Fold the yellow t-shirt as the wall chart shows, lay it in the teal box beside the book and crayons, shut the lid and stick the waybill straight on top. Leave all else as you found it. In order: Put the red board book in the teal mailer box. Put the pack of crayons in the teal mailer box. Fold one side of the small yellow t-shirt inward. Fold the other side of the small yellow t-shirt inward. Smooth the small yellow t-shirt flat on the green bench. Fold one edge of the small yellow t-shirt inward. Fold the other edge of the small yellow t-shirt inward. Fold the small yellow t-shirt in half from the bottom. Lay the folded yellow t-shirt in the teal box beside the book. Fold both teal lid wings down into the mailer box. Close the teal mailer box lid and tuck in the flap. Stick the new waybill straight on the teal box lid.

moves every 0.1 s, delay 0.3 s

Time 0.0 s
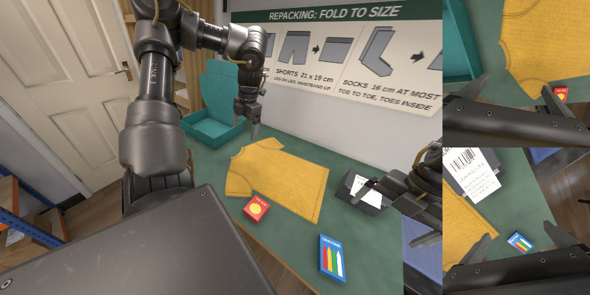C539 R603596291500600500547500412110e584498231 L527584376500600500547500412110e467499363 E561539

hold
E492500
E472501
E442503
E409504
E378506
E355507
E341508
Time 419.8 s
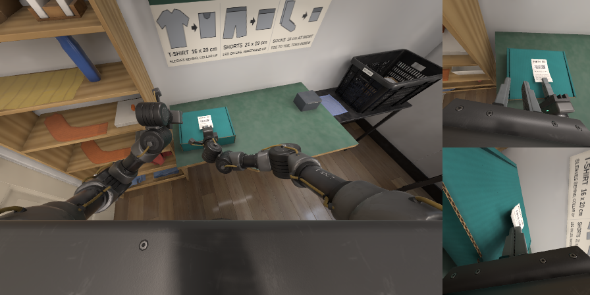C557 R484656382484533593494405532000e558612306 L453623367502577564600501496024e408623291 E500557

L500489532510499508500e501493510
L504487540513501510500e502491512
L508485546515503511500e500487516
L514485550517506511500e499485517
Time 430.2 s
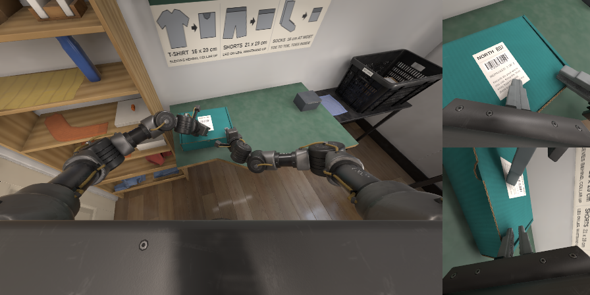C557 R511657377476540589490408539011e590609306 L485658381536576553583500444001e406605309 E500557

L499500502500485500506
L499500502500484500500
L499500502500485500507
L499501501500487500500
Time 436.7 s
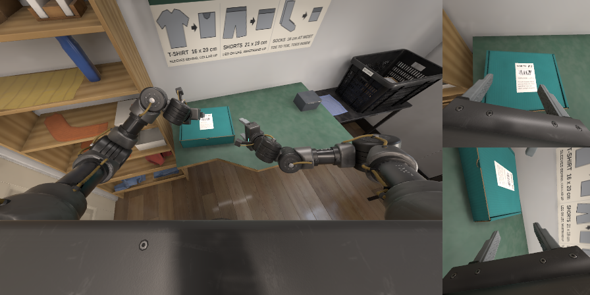C557 R529637365469541586486409538070e617595302 L469631381509573568599500488094e410603312 E500557

R520487494500497500510 L487488471500503500504e474457506
R520487494500497500500 L487489471500503500500e477460504
R520487495500497500510 L487489471501503500504e480464502
R519489496500498500500 L487490471501503500500e482468500
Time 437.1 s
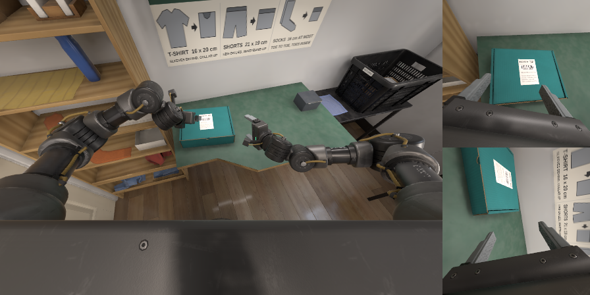C557 R535632363466541585484409538090e625589299 L465627373511572568599500485102e398586317 E500557

R519489497500498500500 L487490472501503500500e484470499
R514492498 L491493479e488478500
L496497489500501500500e494488500
R501500500 Le499496501
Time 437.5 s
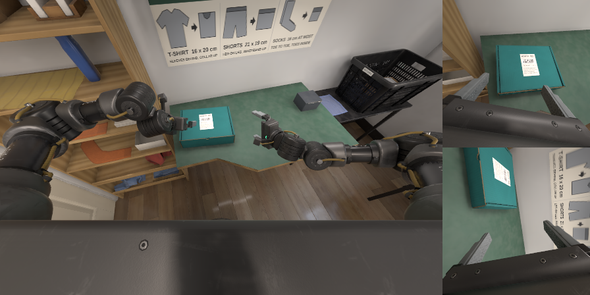C557 R542628361463541583483409537110e633582295 L460623362514571569598500481110e390572318 E500557

L499501501
hold
hold
hold
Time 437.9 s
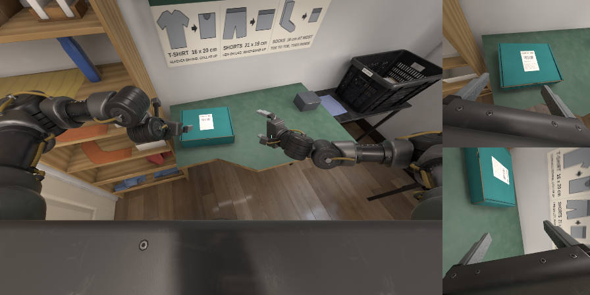C557 R546626361462541583483409537110e636580293 L457622357515570570598500479110e387567317 E500557

hold
hold
R500500500
hold
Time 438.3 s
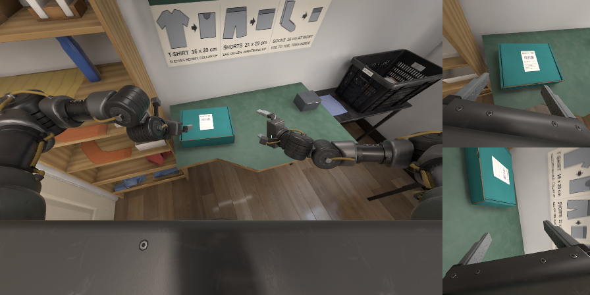C557 R546626360462541583483409537110e636579293 L457622357515570569598500479110e387567317 E500557

hold
hold
hold
hold
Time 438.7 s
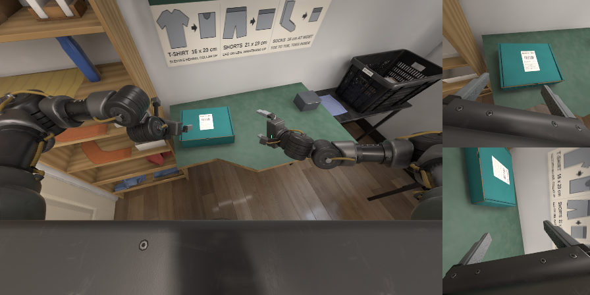C557 R546626360462541583483409537110e636579292 L457622357515570569598500479110e387567317 E500557

hold
hold
hold
hold
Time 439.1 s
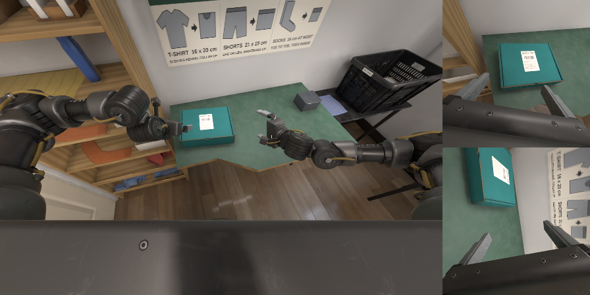C557 R546626360462541583483409537110e636579292 L457622357515570569598500479110e387567317 E500557

hold
hold
hold
hold
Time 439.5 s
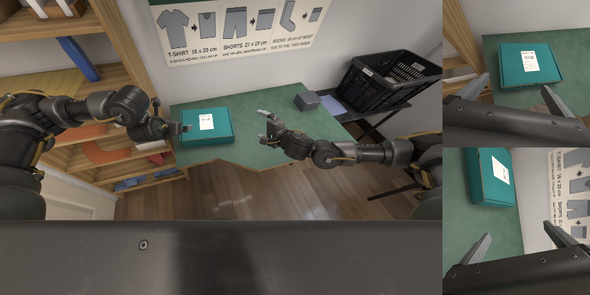C557 R546626360462541583483409537110e636579292 L457622357515570569598500479110e387567317 E500557

done
